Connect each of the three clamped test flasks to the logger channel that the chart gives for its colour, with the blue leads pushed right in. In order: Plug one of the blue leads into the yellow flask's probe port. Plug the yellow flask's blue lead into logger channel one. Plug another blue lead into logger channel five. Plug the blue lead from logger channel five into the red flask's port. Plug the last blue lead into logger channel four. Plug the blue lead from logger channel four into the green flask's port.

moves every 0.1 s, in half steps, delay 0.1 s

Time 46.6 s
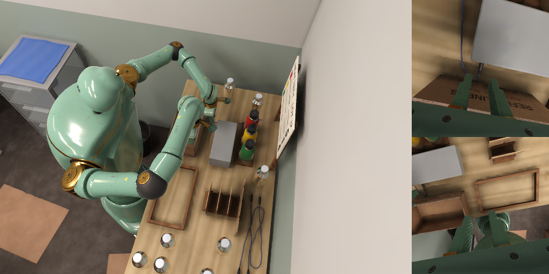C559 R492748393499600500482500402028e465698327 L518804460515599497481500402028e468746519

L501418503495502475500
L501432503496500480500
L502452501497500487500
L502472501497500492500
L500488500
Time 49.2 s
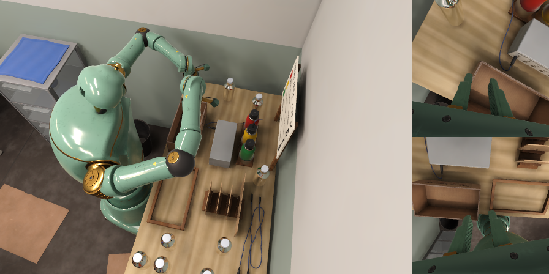C559 R493748419499600499512500401028e487698347 L498786490534594503510499401028e424739535

B504491573
B504492568
B504492561
B503493551
B502495540
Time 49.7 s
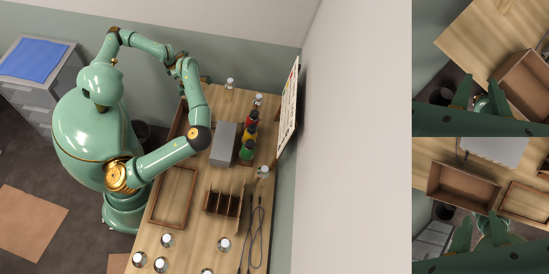C559 R487748440499600499538499407028e500698369 L473786511532594511536499407028e391739535

B502497527
B501498514
hold
hold
hold
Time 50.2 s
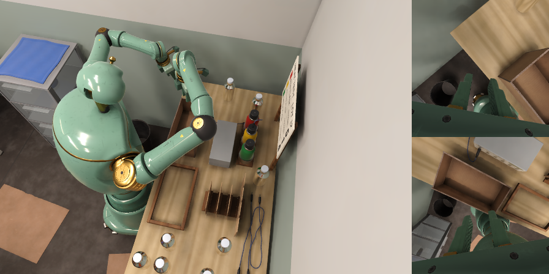C559 R484748447499600499546500411028e503698377 L464786516531594514544499410028e380739533

hold
hold
hold
hold
E492500
E472499
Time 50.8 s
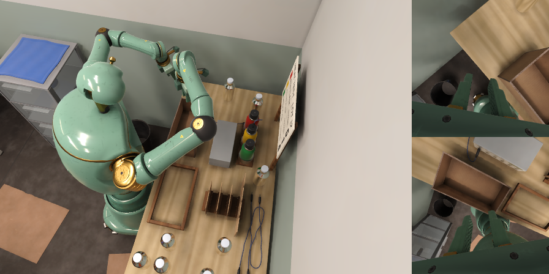C559 R484748446499600499545500411028e503698377 L464785516531594514544499410028e380739533

E443498
E411497
E382496
E360496
E347495
